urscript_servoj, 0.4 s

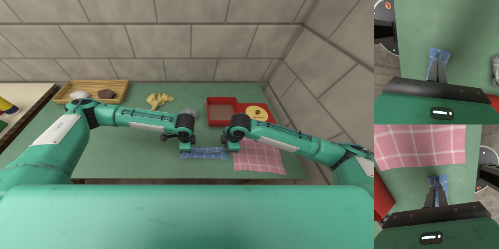R joints 44 50 -68 129 58 -96 -18, 401 -199 66, 1 0 -100, -100 1 -1, 9. L joints 70 21 -96 117 67 -87 7, 396 8 68, -1 0 -100, 100 0 -1, 2. Torso joints 679. Base. Head 0 54. Camera 128 -1 660, 58 0 -81, 0 -100 0
servoj([0.7687, 0.8716, -1.1823, 2.2530, 1.0196, -1.6681, -0.3139]) # right
rq_move(233) # right
servoj([1.2151, 0.3719, -1.6792, 2.0478, 1.1709, -1.5198, 0.1308]) # left
rq_move(250) # left
set_torso([0.679])
set_base([0.000, 0.000, 0.0000])
set_head([0.0022, 0.9485])

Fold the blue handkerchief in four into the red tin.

servoj([0.7665, 0.8585, -1.1879, 2.1988, 1.0060, -1.6431, -0.3491]) # right
rq_move(243) # right
servoj([1.2056, 0.3704, -1.6848, 1.9972, 1.1609, -1.4964, 0.0880]) # left
rq_move(255) # left
